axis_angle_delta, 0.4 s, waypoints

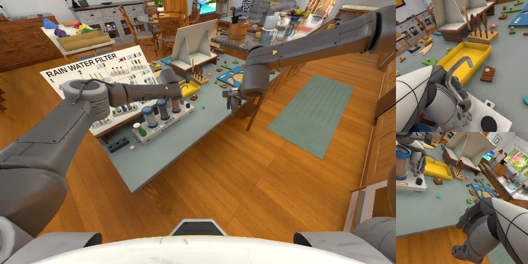R 619 -162 173, 0 0 -100, 100 0 0, 34, tips 14 26 134, 26 76 135, 7 75 135, -11 43 71. L 842 104 61, -2 -24 -97, -96 -27 9, 27, tips 15 -28 134, 25 -72 135, 7 -71 135, -11 -44 67. Base. Head 0 50. Camera 134 -1 595, 64 0 -77, 0 -100 0

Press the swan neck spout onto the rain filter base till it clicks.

right position: 0.0 0.0 0.0; rotation: 0.08 1.00 -0.04 0.1; thumb: 0.0 -0.1 0.0; ring: 0.0 0.0 -0.1
left position: -0.1 0.0 0.1; gripper: 2.8; thumb: 0.0 0.1 0.0; index: 0.0 -0.1 0.0; middle: 0.0 -0.1 0.0; ring: 0.0 -0.1 -0.1
base: 0.0 0.0 0.0
